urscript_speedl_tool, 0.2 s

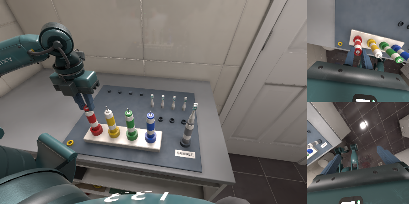R 413 144 107, 0 100 0, 88 0 -48, 110. L -217 317 331, 0 100 0, 99 0 -15, 21. Base. Head 29 42. Camera 485, 0 67 74, 100 0 0

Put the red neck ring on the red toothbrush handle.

speedl(in_tool([0.000, 0.000, 0.000, 0.00, 0.00, 0.00]), a=5) # right
rq_move(0) # right
speedl(in_tool([-0.001, 0.000, 0.016, 0.00, 0.00, 0.00]), a=5) # left
rq_move(254) # left
set_base([0.000, 0.000, 0.00])
set_head([0.00, 0.00])
